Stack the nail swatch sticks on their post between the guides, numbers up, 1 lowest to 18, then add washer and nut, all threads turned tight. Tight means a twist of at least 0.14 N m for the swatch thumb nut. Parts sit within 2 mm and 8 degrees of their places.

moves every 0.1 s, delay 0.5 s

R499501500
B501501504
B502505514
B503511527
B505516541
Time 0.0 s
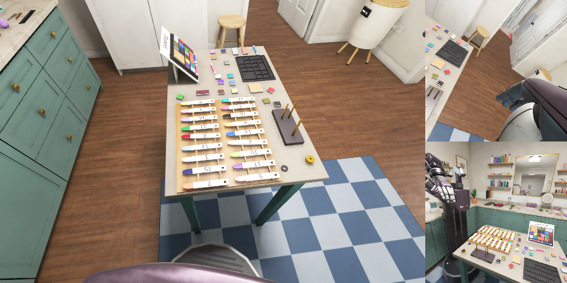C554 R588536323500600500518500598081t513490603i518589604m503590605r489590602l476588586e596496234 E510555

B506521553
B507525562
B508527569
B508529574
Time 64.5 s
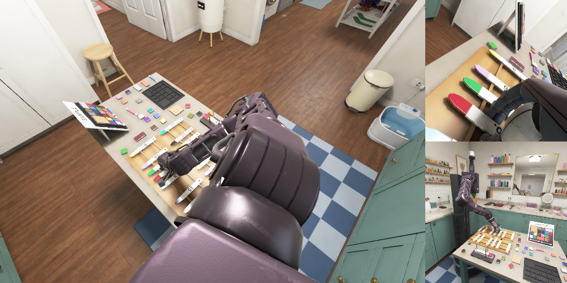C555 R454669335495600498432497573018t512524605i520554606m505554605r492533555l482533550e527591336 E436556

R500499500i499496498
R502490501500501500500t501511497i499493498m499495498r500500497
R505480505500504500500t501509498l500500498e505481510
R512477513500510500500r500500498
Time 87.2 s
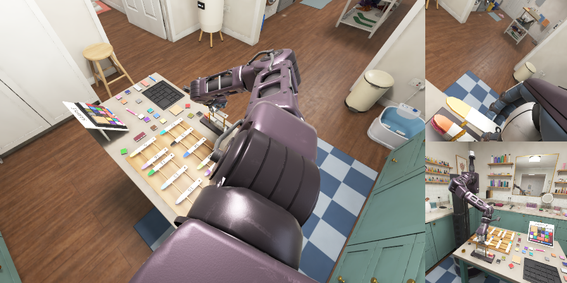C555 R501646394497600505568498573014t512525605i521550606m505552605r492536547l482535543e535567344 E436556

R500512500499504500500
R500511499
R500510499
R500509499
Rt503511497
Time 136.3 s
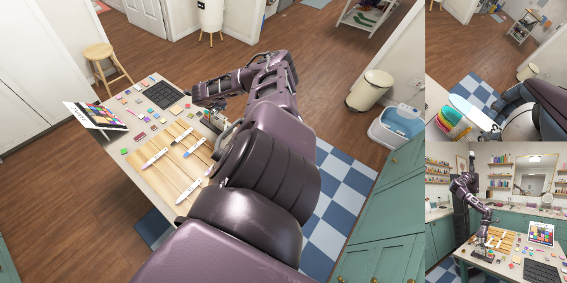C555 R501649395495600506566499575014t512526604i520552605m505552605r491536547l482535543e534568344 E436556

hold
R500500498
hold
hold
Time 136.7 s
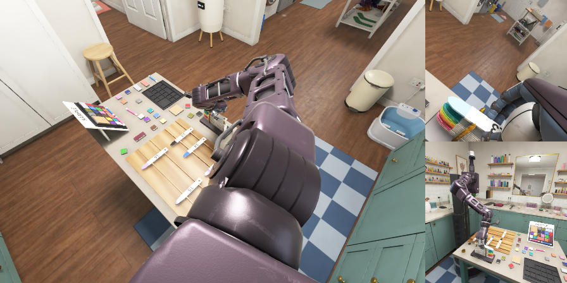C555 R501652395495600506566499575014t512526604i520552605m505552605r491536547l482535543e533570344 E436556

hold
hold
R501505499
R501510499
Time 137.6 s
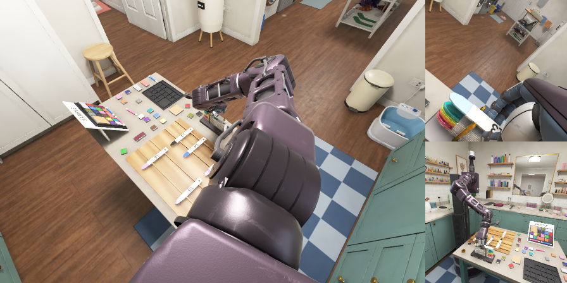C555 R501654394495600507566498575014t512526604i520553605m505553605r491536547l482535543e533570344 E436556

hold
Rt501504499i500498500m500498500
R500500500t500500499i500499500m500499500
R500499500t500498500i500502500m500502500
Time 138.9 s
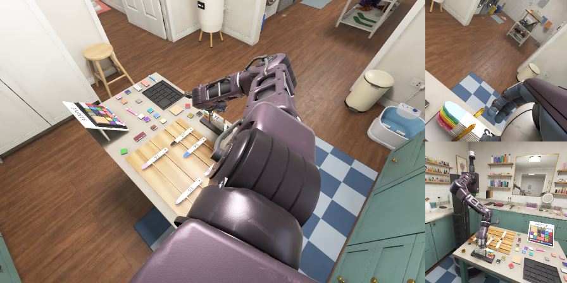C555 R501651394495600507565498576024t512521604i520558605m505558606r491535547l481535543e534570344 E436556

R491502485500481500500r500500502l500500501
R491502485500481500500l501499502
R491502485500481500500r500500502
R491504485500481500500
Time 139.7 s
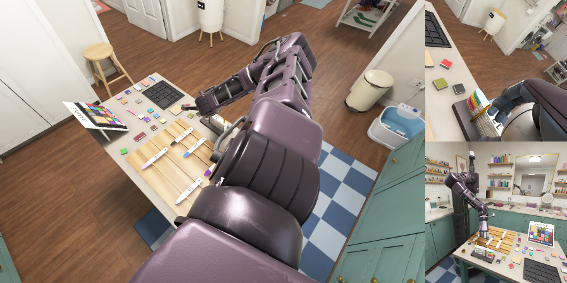C555 R494647384493600504520497598025t512520604i520558605m505558606r491534554l482533550e539559344 E436556

R491513485500482500500
R491514485500481500500
R490515485500481500500
R491516485500481500500
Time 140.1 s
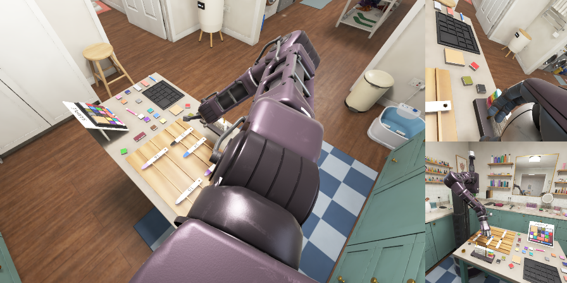C555 R490649378494600502493497600025t512520604i520558605m505558606r491534555l482532550e540558344 E436556

R491517485500481500500
R491518485500481500500
R491518486500481500500
R491517486500482499500
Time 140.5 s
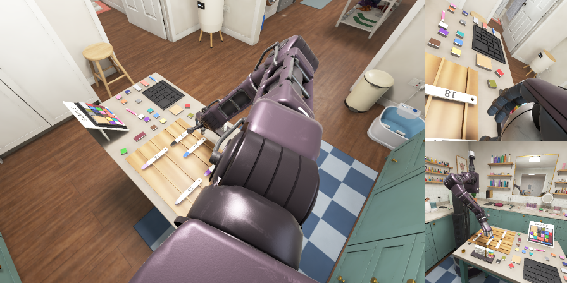C555 R486654372494600501466497594025t512520604i520558605m505558606r491534555l482532550e540560343 E436556

R492514488500485500500
R494511491501488500500
R497506494
R499502498500498500500
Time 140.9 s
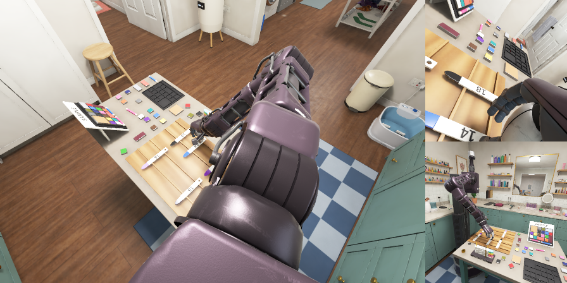C555 R483660367494600499445497583025t512520604i520558605m505558606r491534555l482532550e540565343 E436556

R500501499
hold
hold
R500507500
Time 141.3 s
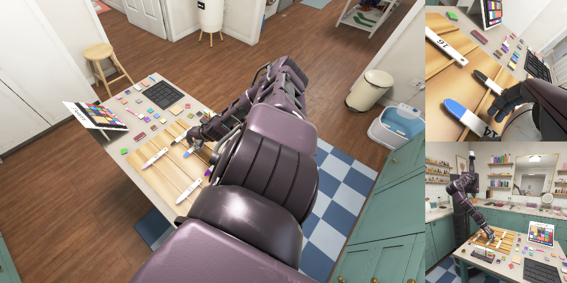C555 R480666362495600498427497568025t512520604i520558605m505558606r491534555l482532550e539570342 E436556

R501512500
R501510499
hold
hold
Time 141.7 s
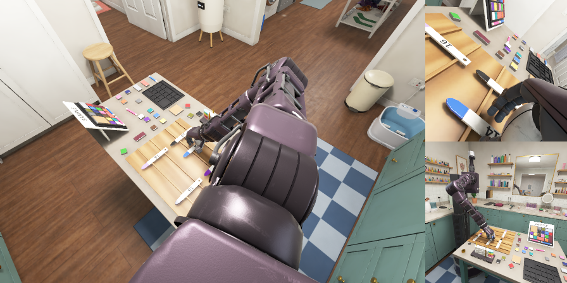C555 R479667362495600498426498568025t512520604i520558605m505558606r491534555l482532550e539571342 E436556

hold
Rt500504500i500495500m500494499
hold
Rt500504500i500495500m500494500
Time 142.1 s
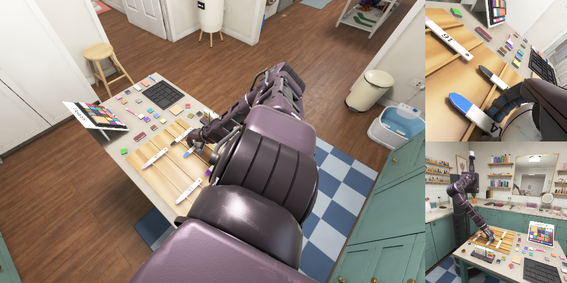C555 R480670362495600498426498568025t512520604i520558605m505558606r491534555l482532550e538574341 E436556

Rt500504500i500495500m500495500
Ri500495500m500495500
Rt500499500i500497500m500500499
Rt501505499i499499499m500498499
Rt501510497i499497498m500496498r500500498l500500498
R500495500500501500500t501511497l501500498
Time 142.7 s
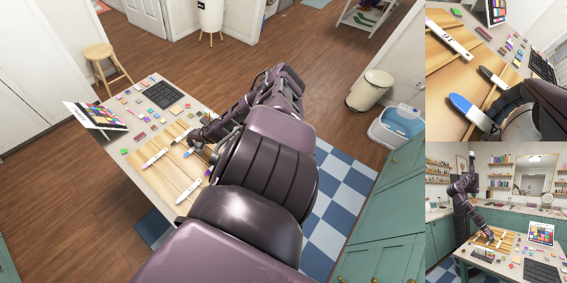C555 R480670362495600498426498568017t512524604i520554605m505553605r491534555l482532550e538574341 E436556

R501484502500503500500i499496499r500500498
R504476505500508500500m499495498r500500498l501500498
R508477509500514500500r500500498
R509480512500519500500r500500498l500500498
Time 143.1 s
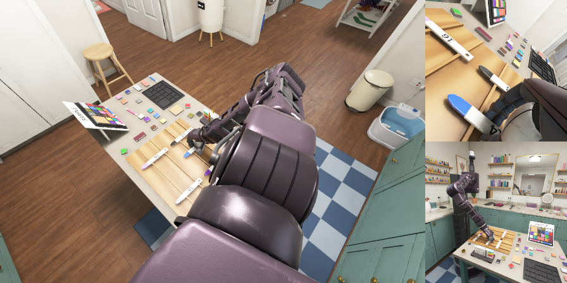C555 R480670362495600498426498568016t512523605i520551606m505551605r491534555l482532550e538574341 E436556

R510482514500520500500
R510481514500520500500r500500498l500500498
R510482513500520500500
R510483513500520500500
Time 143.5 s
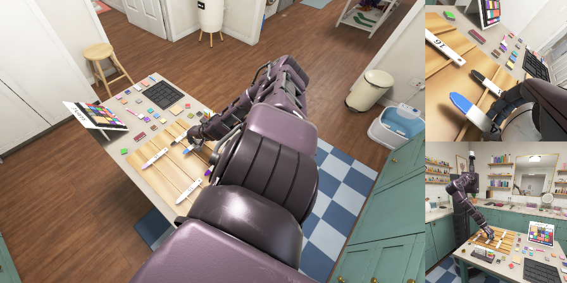C555 R480664363495600498430498571014t513525604i520552605m506551605r491534553l483532548e539569342 E436556

R510485514500520500500r500501498l500501498
R509486514500520500500
R509488514500520500500
R510491513500520500500
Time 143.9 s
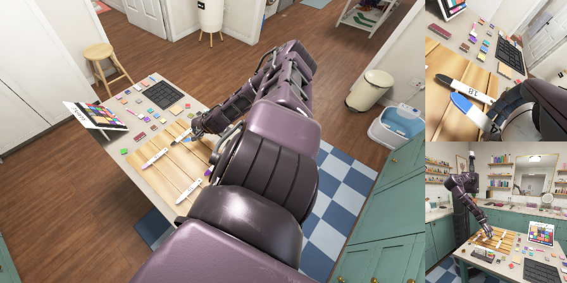C555 R484656369494600499452498588014t513525604i520552605m505551605r492534551l482533546e540561343 E436556

R510493513500520500500t500508498r500501499l500501499
R509495514500520500500
R509497514500520500500
R509499513500520500500
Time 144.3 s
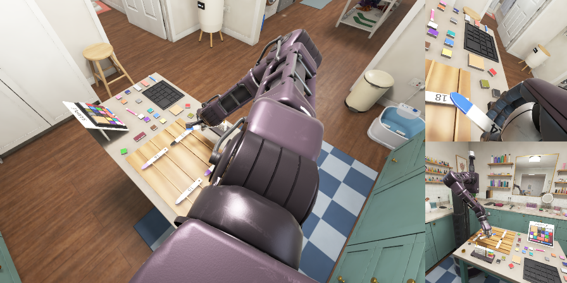C555 R488649375494600501479498598014t513525604i520552605m505551605r492535548l482533544e541557344 E436556

R510499513500520500500
R510500513500520500500
R510500514500520500500
R509500514500520500500
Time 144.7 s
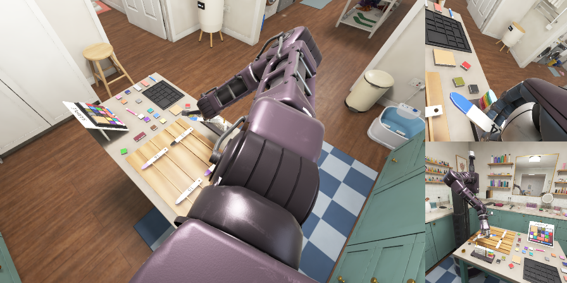C555 R492646380494600502504498600014t513525604i519552605m505551605r492535548l482534543e540556344 E436556

R509500513500520499500
R509501512501518499500
R507503509501514500500e492504502
R505503506500510500500
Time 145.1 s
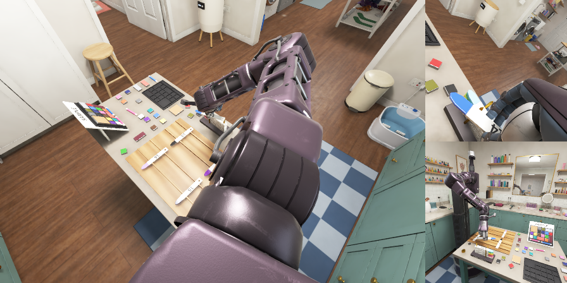C555 R496645387495600503536499593014t512525604i519552605m505551605r492536547l482534543e539559344 E436556

hold
R501501499
hold
hold
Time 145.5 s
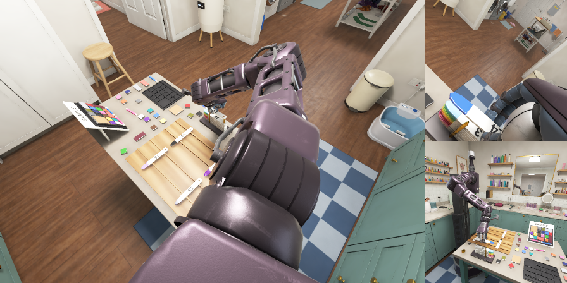C555 R500645393496600504560499580014t512525604i519552605m505551605r492536547l482534543e536564344 E436556

R500505499501497500500t499509498l500501500
R500509499501495499500
R500512499
R500511499
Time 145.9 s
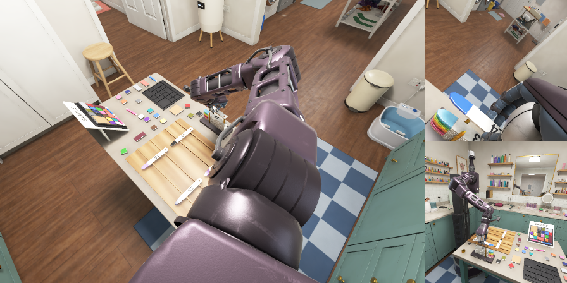C555 R501646394497600504567499574014t512525604i519552605m505551605r492536547l482534543e535565344 E436556

R500510499500499500500
R500509499
R500506499
hold
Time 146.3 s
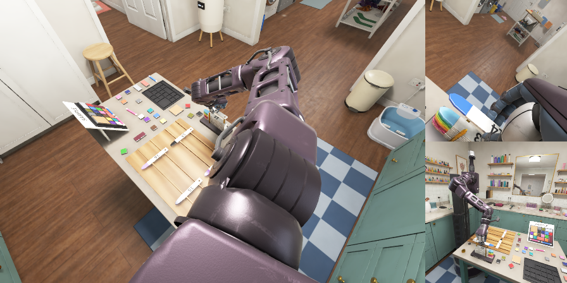C555 R501648394497600505565498576014t511525604i519552605m505551605r492536547l481535543e534566344 E436556

hold
hold
R499500499
R498500498
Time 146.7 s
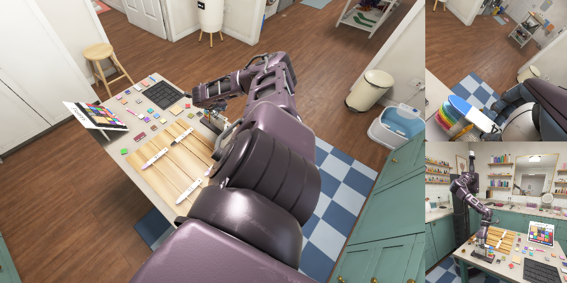C555 R501652395497600505563498577014t511525604i519552605m505551605r492536547l481535543e533569344 E436556

hold
R500501499
hold
hold
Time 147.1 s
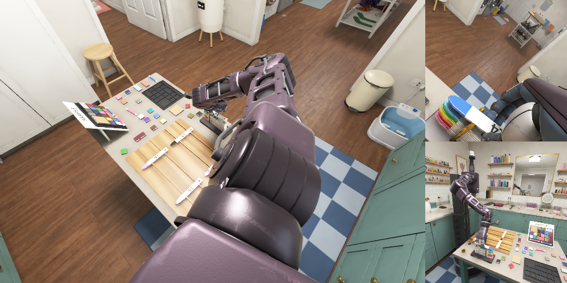C555 R501652395497600505563498577014t511525604i519552605m505551605r492536547l481535543e533569344 E436556

hold
R500504498
R500508498t501508498m500495499
R499510499
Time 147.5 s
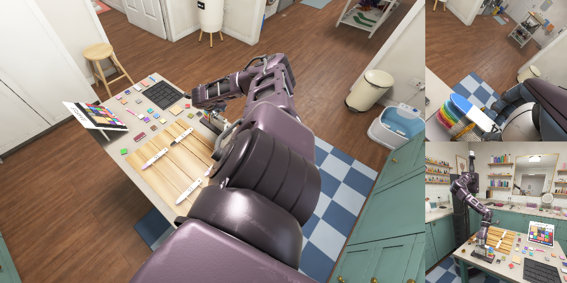C555 R501652394497600505563498577014t511525604i519552605m505551605r492536547l481535543e533570344 E436556

R499510499
hold
R500503498
hold
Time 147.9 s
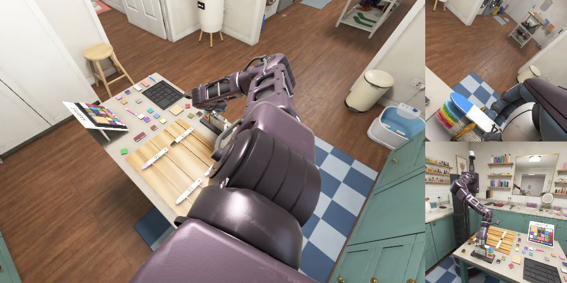C555 R501653394497600505563498577014t511525604i519552605m505552605r492536547l481535543e533570344 E436556

hold
hold
R499500499t500504499i500497499m500497499
Rt500499500i500499500m500499500
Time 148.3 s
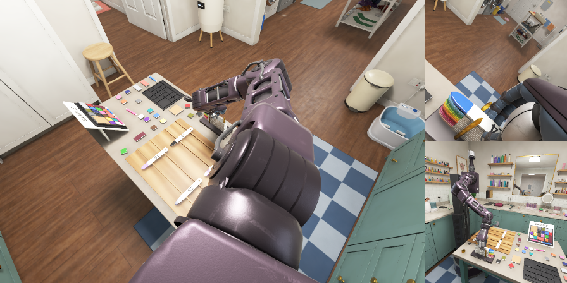C555 R501656394497600505563498577014t512525604i519552605m505552606r492536547l481535543e532572343 E436556

R499499499t500498500i500502500m500502500
R500497499t500496500i500504500m500504500
R500486499t500494500i500506500m500508499r500500501l500500501
R499475497500499500500t500496500r500499504l501498504
R496475486501493500500i500502500m500503499r500499503l500499503
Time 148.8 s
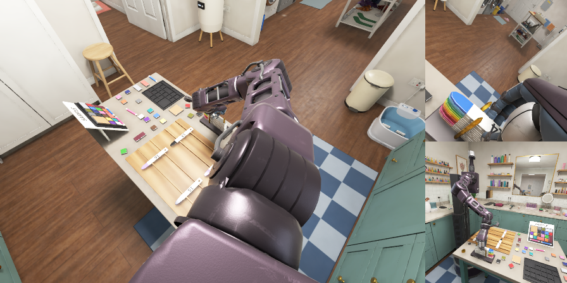C555 R501656394497600505563498577014t512525604i520553605m505552606r492536547l481535543e532573343 E436556

R493483473500486500500t501500500r500499505l501498504
R491493464500482500500r500499504l500500503
R490498462500481500500m500499500r500499504
R489501462500480500500r500500502l500500501
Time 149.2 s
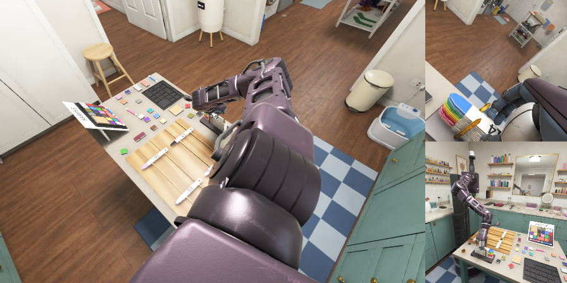C555 R501654394497600505563498577022t512522604i520557606m505556606r492536547l481535543e533571344 E436556

R489502462499480500500r500500502l500500501
R489503462499480500500r500500501
R489503462500480500500
R489505463500480500500l501499501
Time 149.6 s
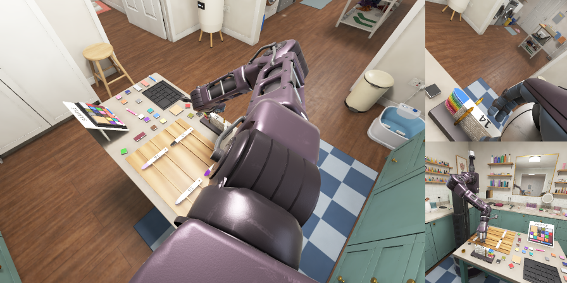C555 R498646385497600505550497587027t512520604i520559606m505559605r492534553l482533547e538562344 E436556

R489507462500480500500
R489509462500480500500
R489510462500480500500
R489512463500480500500
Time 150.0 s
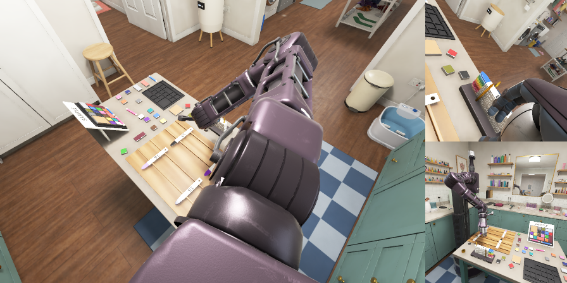C555 R494646372496600504527498596026t513520604i520559606m505559605r492534555l482533549e540559344 E436556

R489514462499480500500
R489516462500480500500
R489518462500480500500
R489518463500481501500
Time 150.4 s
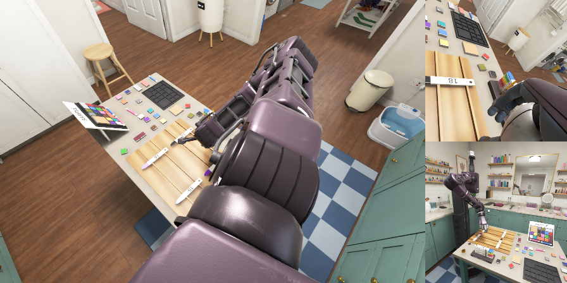C555 R489649355495600502494497600026t513520604i520559606m505559605r492534556l482533550e540561343 E436556

R489519463500481500500
R489519462500480500500
R489518463500480500500e494518494
R490516468499483500500
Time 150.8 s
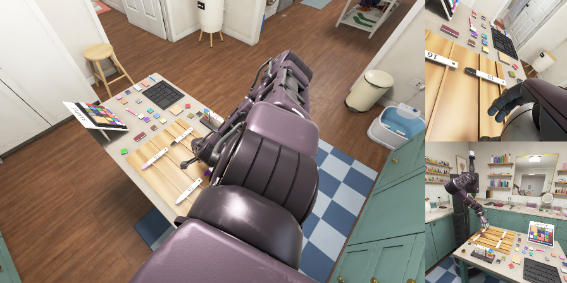C555 R484654339495600501466498594026t513520604i520559606m505559605r492534556l482533550e540569342 E436556

R492513476500487500500
R496508486500493500500
hold
hold
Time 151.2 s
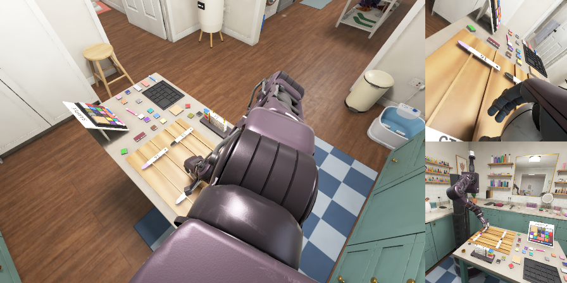C555 R480662324495600500441497581026t513520604i520559606m505559605r492534556l482533550e539579339 E436556

hold
hold
R500507499
R500513499500499500500
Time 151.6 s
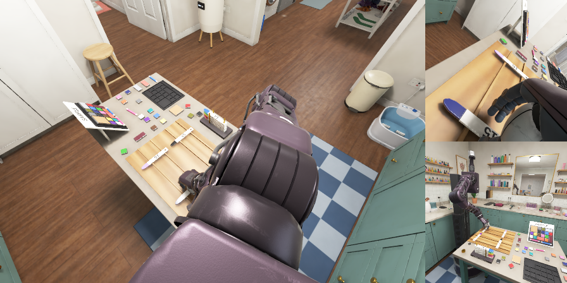C555 R477667314495600498427497568026t513520604i520559606m505559605r492534556l482533550e537585336 E436556

R500511499
R501504500500500500500
hold
R500501499
hold
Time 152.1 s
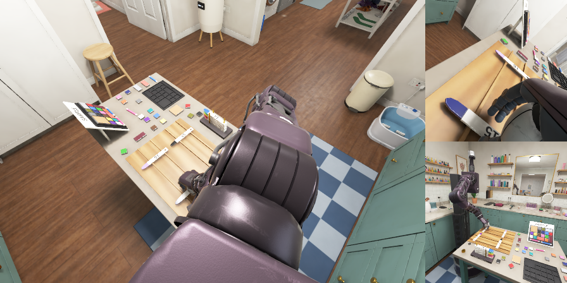C555 R477668314495600498427498568026t513520604i520559606m505559605r492534556l482533550e536586336 E436556

Rt500505500i500494500m500495500
hold
Rt500505500i500494500m500495500
Rt500504500i500493500m500495500
Rt500504500i500493500m500495500
Rt500501500i500497499m500499500
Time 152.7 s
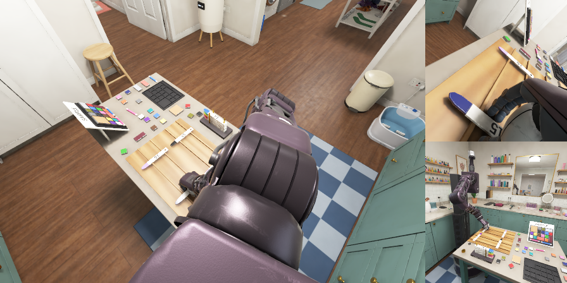C555 R477670314495600498426498568026t513520604i520559606m505559605r492534556l482533550e536587335 E436556

Rt500506498i499497498m500499499r500500499
Rt501512497i499496498m500497498r500500497l500500498
R501495501500501500500
R502483504500503500500i499494498m500496498l501500498
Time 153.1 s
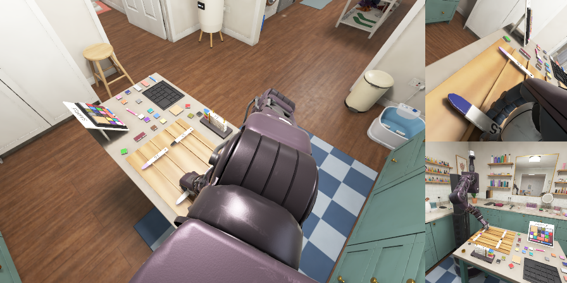C555 R477670314495600498426498568016t513524605i520553606m505553605r492534556l482533550e536587335 E436556

R504477513500508500500r500500498l501500498
R507478524500514500500m499495498r500500498
R510480533500518500500
R511481535500520500500r500500498l500500498
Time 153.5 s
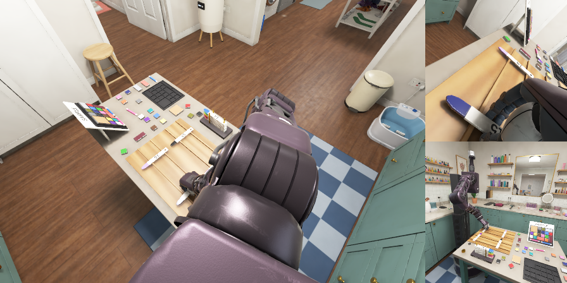C555 R477670314495600498426498568015t512524605i520551606m505552605r492534555l482533550e536587335 E436556

R511482535500520500500
R510482535501520501500
R511483536501520500500m500496499r500501498l500501498
R511485536500520500500
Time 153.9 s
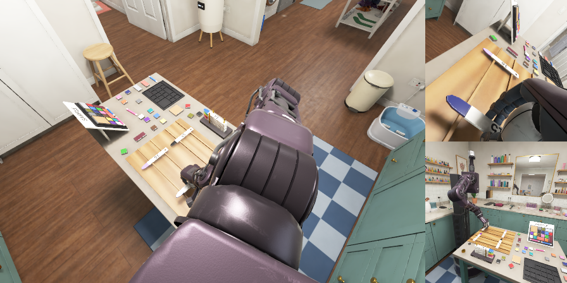C555 R478662319495600498434498575014t512525605i520551606m505552605r492534552l483533547e538580338 E436556

R511487535500520500500
R511488535500520500500
R511491535500520500500r499501499l500501499
R511493535500520500500
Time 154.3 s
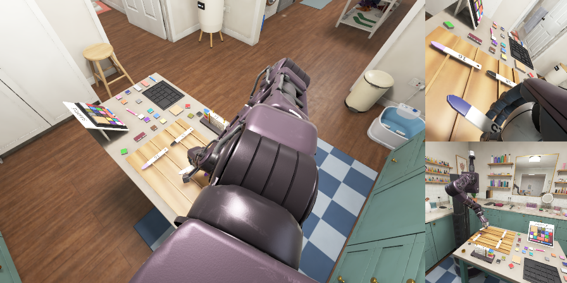C555 R483654334494600500458498591014t512525605i520551606m505552605r492533550l483533545e540570341 E436556

R511495535500520500500
R511496536501520500500
R511498535501520500500
R511499535500520500500t502510497r500501499
